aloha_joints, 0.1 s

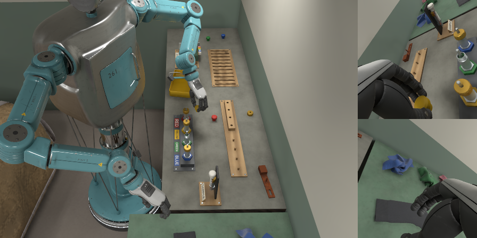R joints 87 67 -106 103 51 -44 55, 509 -360 202, 0 0 -100, 100 0 0, 42, tips 15 18 124, 24 75 126, 7 76 125. L joints 59 62 -94 129 20 -55 68, 375 201 140, 1 0 -100, -94 34 -1, 19, tips 15 -28 124, 23 -61 126, 6 -63 125. Torso joints 419. Base. Camera 843 -773 1139, -36 61 -71, 87 50 -1
[1.038, 1.084, -1.645, 2.243, 0.346, -0.959, 1.180, 0.20, 0.015, -0.028, 0.124, 0.023, -0.061, 0.126, 0.006, -0.063, 0.125, 1.526, 1.175, -1.851, 1.792, 0.892, -0.759, 0.967, 0.44, 0.015, 0.018, 0.124, 0.024, 0.075, 0.126, 0.007, 0.076, 0.125, 0.419, 0.000, 0.000, 0.000]

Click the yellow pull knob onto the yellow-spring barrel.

[1.033, 0.958, -1.639, 2.298, 0.331, -1.113, 1.228, 0.05, 0.019, -0.058, 0.112, 0.021, -0.044, 0.120, 0.006, -0.048, 0.119, 1.523, 1.173, -1.852, 1.790, 0.890, -0.756, 0.969, 0.44, 0.015, 0.018, 0.124, 0.024, 0.075, 0.125, 0.007, 0.076, 0.125, 0.420, 0.000, 0.000, 0.000]
